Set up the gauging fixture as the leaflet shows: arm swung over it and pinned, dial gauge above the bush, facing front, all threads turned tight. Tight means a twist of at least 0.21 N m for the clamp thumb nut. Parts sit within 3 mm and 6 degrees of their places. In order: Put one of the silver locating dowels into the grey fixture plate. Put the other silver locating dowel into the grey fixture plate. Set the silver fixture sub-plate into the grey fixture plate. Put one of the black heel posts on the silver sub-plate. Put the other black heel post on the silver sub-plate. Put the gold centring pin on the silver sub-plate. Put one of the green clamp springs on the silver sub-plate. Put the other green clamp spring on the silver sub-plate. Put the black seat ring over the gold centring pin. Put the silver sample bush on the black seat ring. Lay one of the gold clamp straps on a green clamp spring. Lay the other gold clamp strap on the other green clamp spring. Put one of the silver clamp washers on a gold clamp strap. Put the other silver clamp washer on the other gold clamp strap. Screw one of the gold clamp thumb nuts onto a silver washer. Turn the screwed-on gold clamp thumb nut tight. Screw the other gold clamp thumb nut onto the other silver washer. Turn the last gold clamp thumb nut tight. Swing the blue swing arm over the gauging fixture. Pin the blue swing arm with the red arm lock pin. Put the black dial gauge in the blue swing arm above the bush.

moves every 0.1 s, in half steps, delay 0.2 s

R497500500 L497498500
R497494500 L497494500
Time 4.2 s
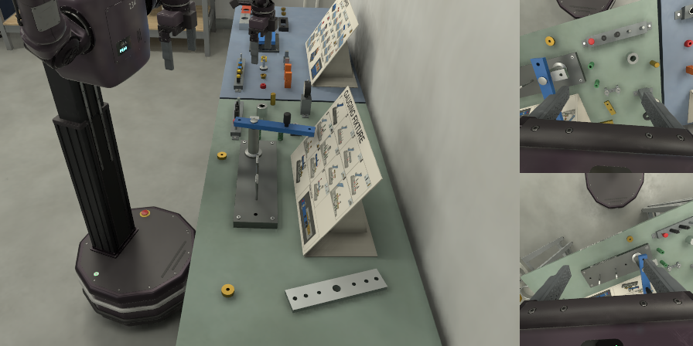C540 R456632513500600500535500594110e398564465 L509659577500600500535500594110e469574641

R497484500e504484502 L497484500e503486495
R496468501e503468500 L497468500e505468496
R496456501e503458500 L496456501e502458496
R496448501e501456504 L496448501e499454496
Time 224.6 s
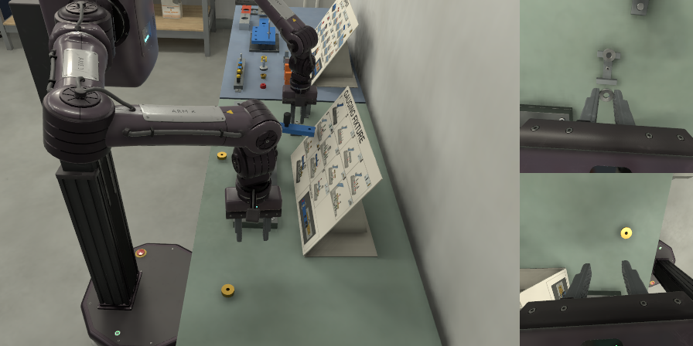C540 R502687410500600500401500485046e437595382 L540709568501600500600499497021e489594605

R483512496500438500500 L446420441
R481514495500438500500 L431446427
R479518494500438500500 L425472417
R479520494500436500500 L426490411e522498458
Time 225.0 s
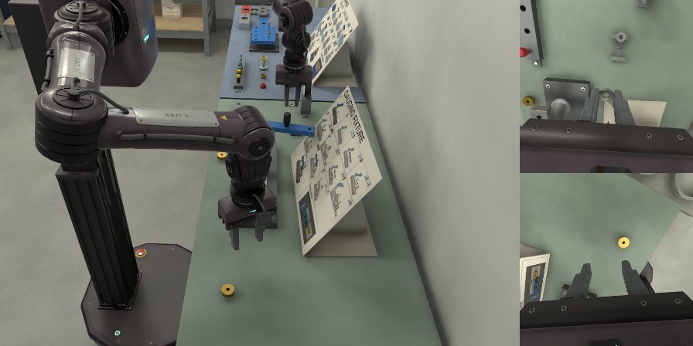C540 R499689409500600500417500445046e435595382 L530689557501600500600499498021e487586607

R479522494500436500500 L429498406
R481526493502436499500 L440500399
R481528493499436498500 L447500396
R482528494499436498500 L459498391
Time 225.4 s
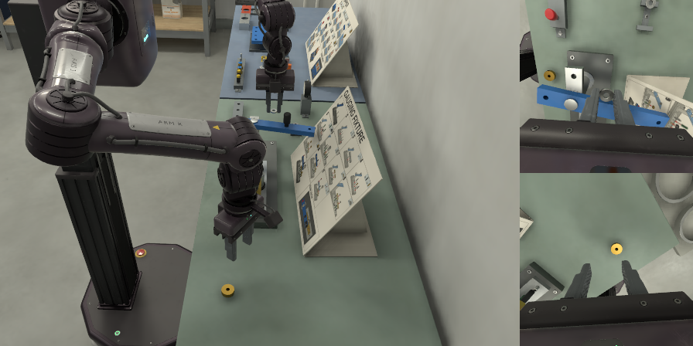C540 R495695407499600501452500412046e432596382 L515687536500600500600500498021e493587596

R485528497500436500500 L467498389e523510397
R487530497500436500500 L478498386e517506392
R489530499500436500500 L485500385e510512393
R489528499500436500500 L490506388e501516392
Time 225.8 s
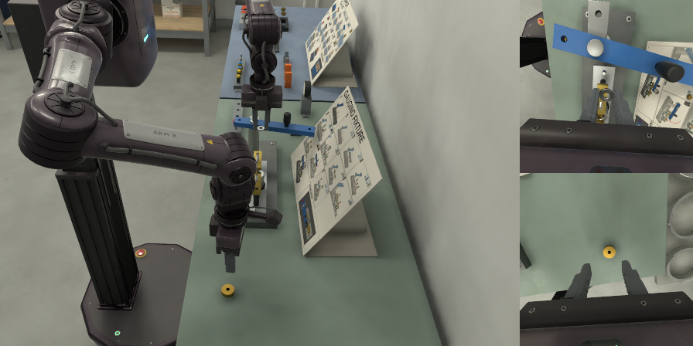C540 R492701405500600500499500400046e431597381 L507687511500600501600500498021e498589575

R490526501502436499500 L493510391e490518388
R490524501500436500500e506502501 L496520407e485522403
R494522499499436498500e515504503 L495528429497502500500
R497520503499436498500e515502503 L498530460
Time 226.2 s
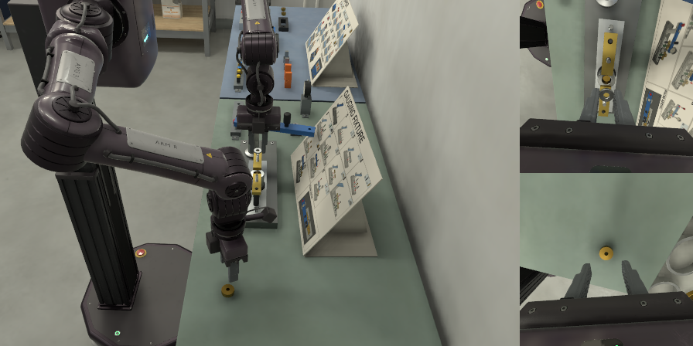C540 R490708405499600501547501412046e433598382 L506689486500600501600500498021e496593551

R497518503500436500500 L497528484
R497516503500436500500 L499516498
R495516504500438500500
R496514501500442500500
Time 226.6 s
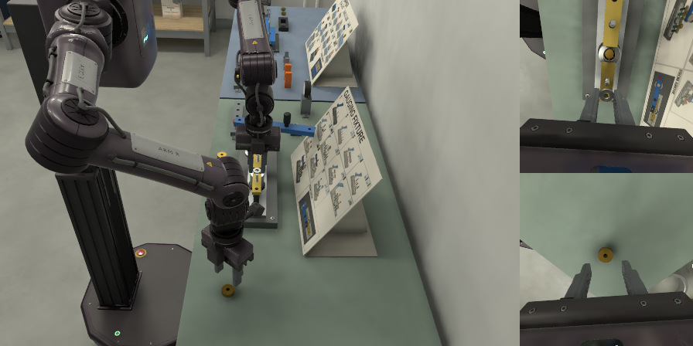C540 R490713404500600500583500444046e435598382 L506696478499600500600501497021e494597545

R497512500500450500500
R498508501500460500500
R497506503500470500500
R497504503500478500500
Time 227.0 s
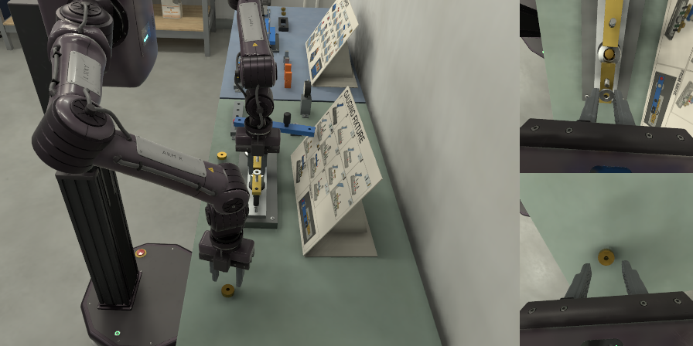C540 R489717404499600500598501482046e436599383 L506696478500600500600500497021e495597545

R498502501500486500500
R498500501
R497500503499498498500
hold
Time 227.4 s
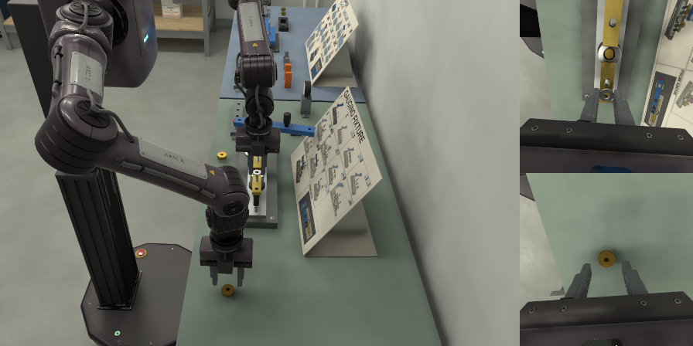C540 R489718404499600500600501497046e437600383 L506696478500600500600500497021e495597545

hold
hold
L498502504
L499506508
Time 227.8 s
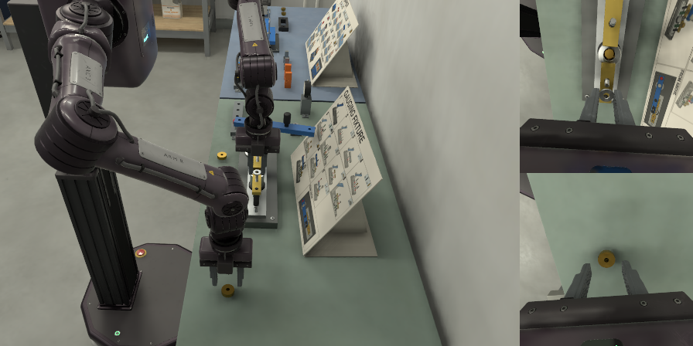C540 R489718404500600500600500498046e437600383 L506696478500600500600500497021e495597545

L499508511
L496506511
L496506511500498500500
L498508507
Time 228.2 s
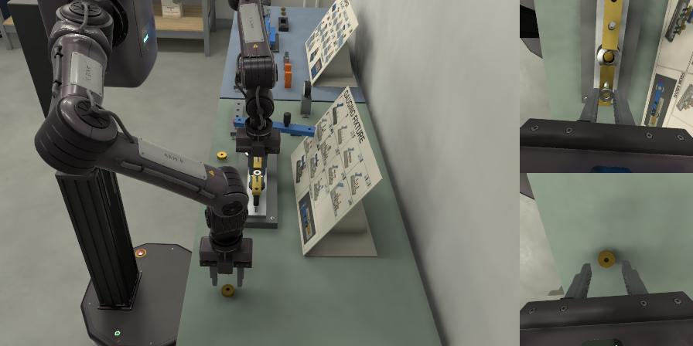C540 R489718404500600500600500497046e437600383 L506698479500600500600500497021e495598546

R498498501 L498510504
L497510503
L498510501
L498508501
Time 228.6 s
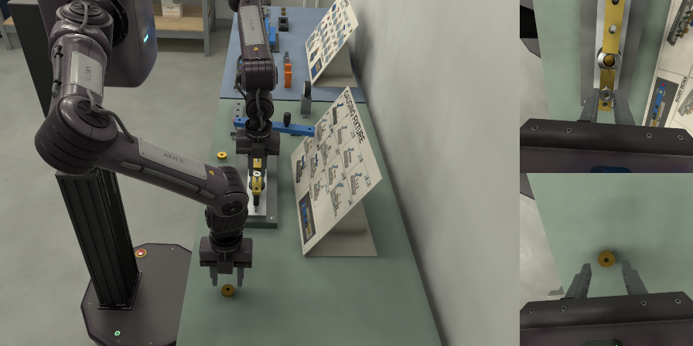C540 R489718404500600500600500497046e437600383 L506700480500600500600500498021e495599546

L497508503
L497510503
L497510503
L497510503
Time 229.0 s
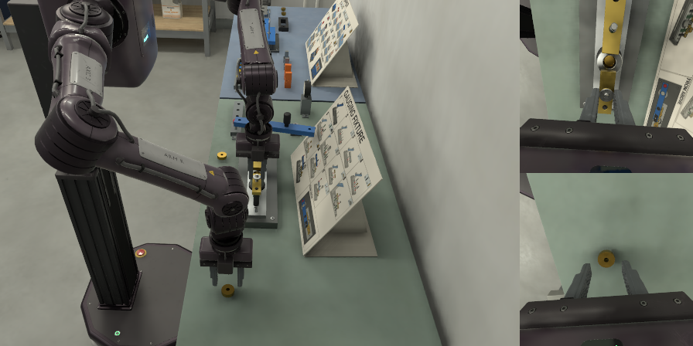C540 R489718404500600500600500497046e437600383 L506702480500600500600500498021e494601546

L498506501
L498504501499500498511
L497502503
L497502503
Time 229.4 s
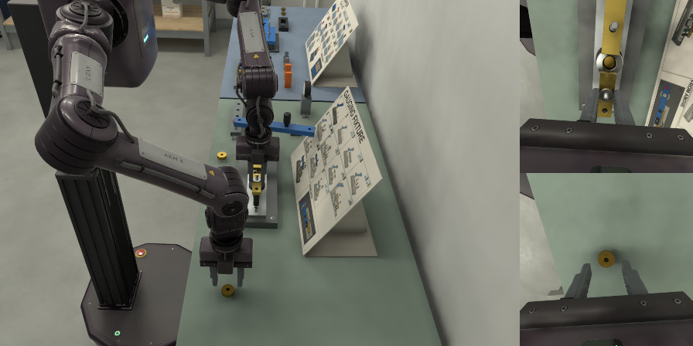C540 R489718404500600500600500497046e437600383 L506704480500600500600500498021e494602545

hold
hold
hold
hold
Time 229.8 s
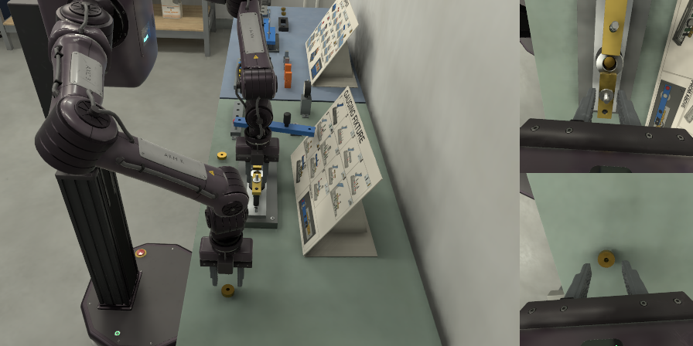C540 R489718404500600500600500497046e437600383 L506705480500600499600500498032e494602546

L498480504
L498458504500500500504
L501434507
Re506500501 L502414514e508448516
L508402532e507424530
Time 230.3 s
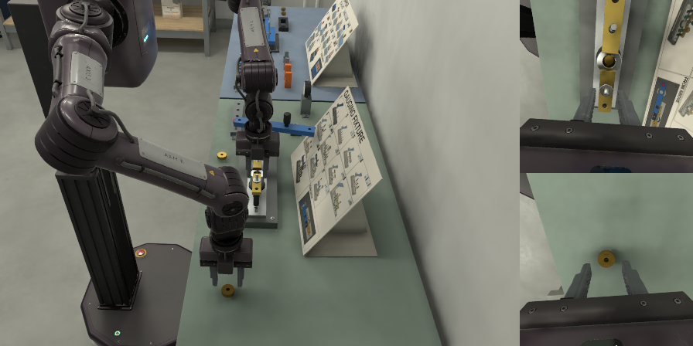C540 R489718404500600500600500497046e437600383 L506696480500600499600500498032e495598548

Re507498502 L516406554e503408541
L524424579e502418561
L531448597e501446580
L534474607501500502500e500474584
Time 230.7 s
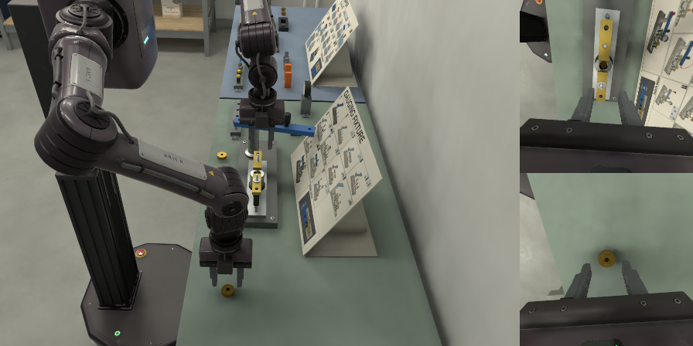C540 R489718404500600500600500497046e437599383 L510677491501600499600499498036e497579559

L537490610
L537504610
L537510610
L535514611
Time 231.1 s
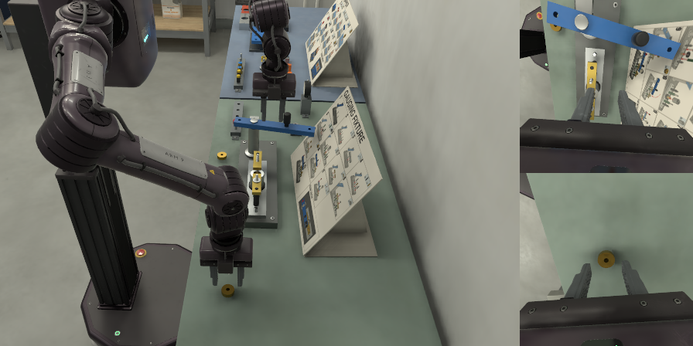C540 R489718405500600499600500498046e437599383 L518674514500600500600500498036e495576579

L535514611
L537514610
L537516610
L536520608
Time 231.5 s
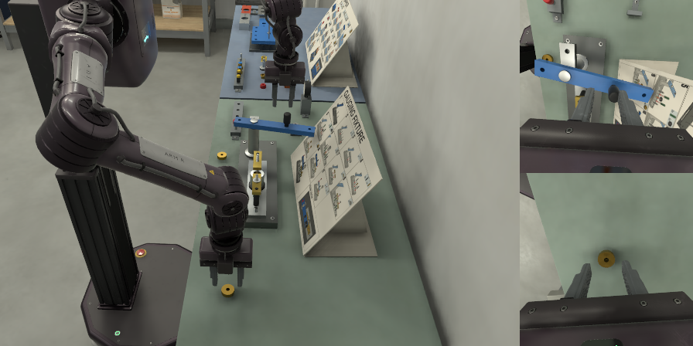C540 R489718404500600500600500497046e437599383 L526677539500600500600500498036e491577596

L534526607
L533538602e486514530
L531552597e491526523
L529568585e497550518
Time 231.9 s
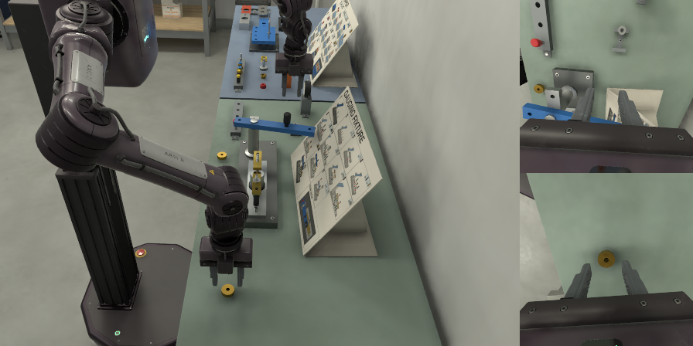C540 R489718404500600499600500497046e437599383 L534684562500600500600500498036e486580607

L523582575
L517594558
L512600542
L506592523
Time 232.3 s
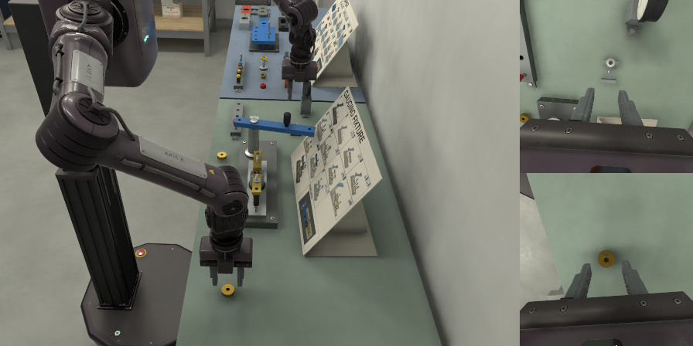C540 R489718404500600499600500497046e437599383 L540702578499600500600501498036e486591609

L503576510
L500554503
L498536501
L497516500
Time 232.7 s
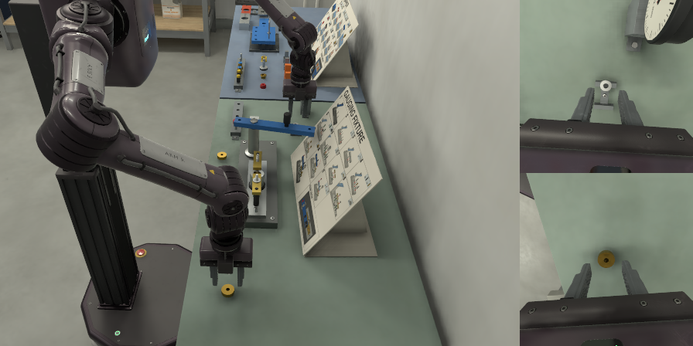C540 R489718404500600499600500497046e437599383 L541719582499600500600501498036e488601605

hold
L498498501
hold
L497502503
L497514503
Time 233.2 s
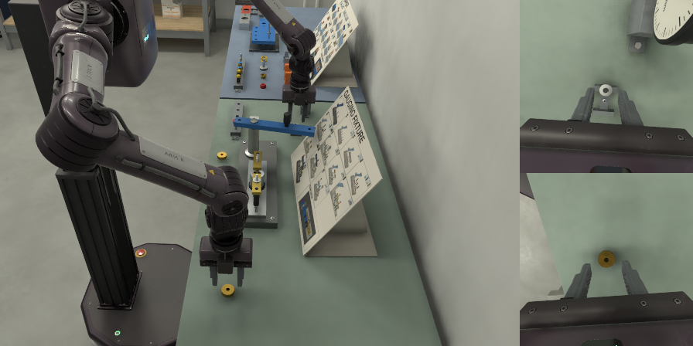C540 R489718404500600499600500497046e437599383 L541721582500600500600500498036e488603604

L497524503502502499464
L496520501
hold
Le499512498
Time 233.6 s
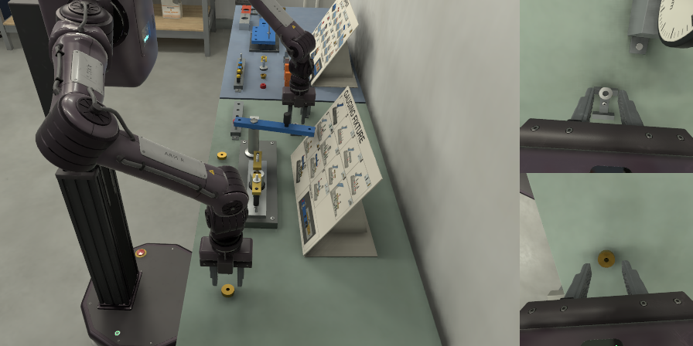C540 R489718404500600499600500497046e437599383 L541725582500600501600500497036e489606603

L497500503
hold
hold
hold
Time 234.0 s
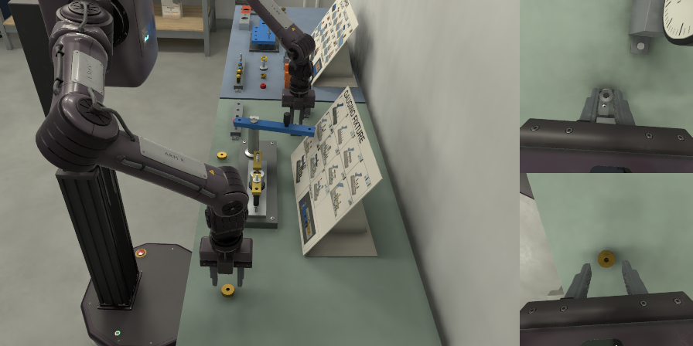C540 R489718404500600500600500497046e437599383 L541725582500600501600500497021e488607603

hold
R497516503 L497480500
R498534504 L497456500
R498540504 L496426498
R497536503502500499460 L488404495
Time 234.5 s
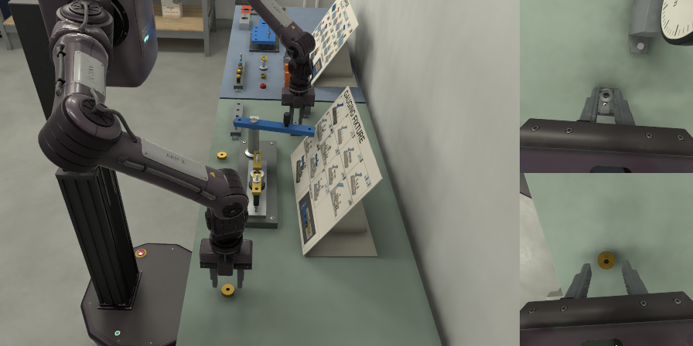C540 R489722405500600500600500498046e439601383 L541721582501600501600499497021e487604605

R496522501502500499460 L479390484e487438529
R497506500500500500460 L468390472e485440526
R497500500 L451402457e486450517
R497500500500502500460 L436422442
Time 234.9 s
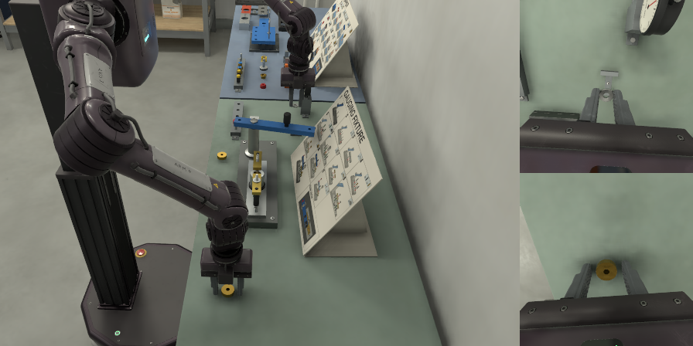C540 R489727405500600500600500498042e442602385 L537699578501600501600499497021e483591613

L424452425
L417480416
L420494408
L430498400e534502451
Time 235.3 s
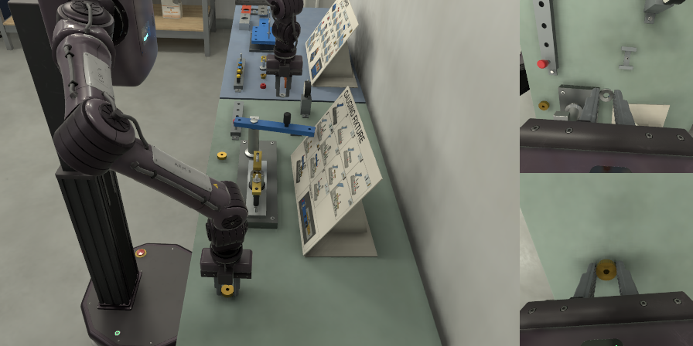C540 R489727405500600500600500497029e442602385 L522687562501600501600499497021e482586615

L442500392
R498498501 L453498388
L466498385
L479500382e541510393
